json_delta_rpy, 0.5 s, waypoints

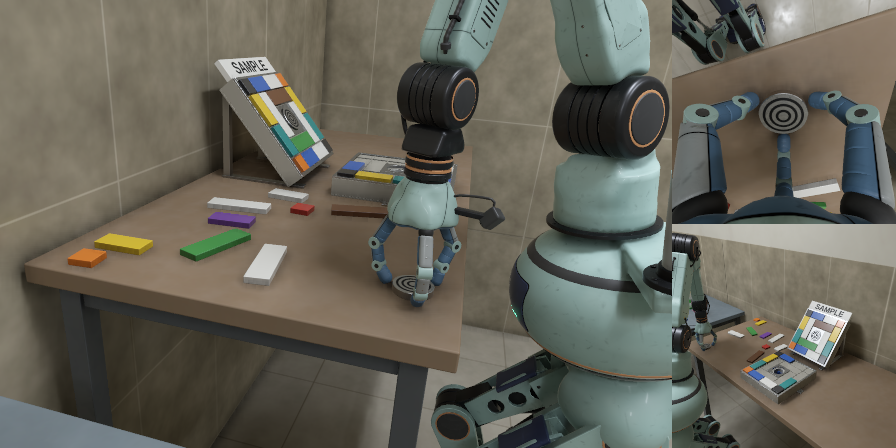R 205 219 15, 0 0 -100, 71 71 0, 64, tips 0 -40 146, 35 20 147, -35 20 147. Base. Camera 165 847 328, 23 -91 -36, -96 -26 6

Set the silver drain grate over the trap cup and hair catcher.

{"arm": {"position": {"x": 0.5, "y": 0.6, "z": 0.3}, "rotation": {"roll": -0.2, "pitch": 0.2, "yaw": 0.3}, "grip": 0.28, "thumb": {"thumb_x": 0.0, "thumb_y": 7.6, "thumb_z": -0.7}, "index": {"index_x": -9.4, "index_y": -5.1, "index_z": -1.8}, "middle": {"middle_x": 8.6, "middle_y": -5.2, "middle_z": -1.9}}, "base": {"forward": -0.4, "left": -0.3, "turn_left": 0.0}}
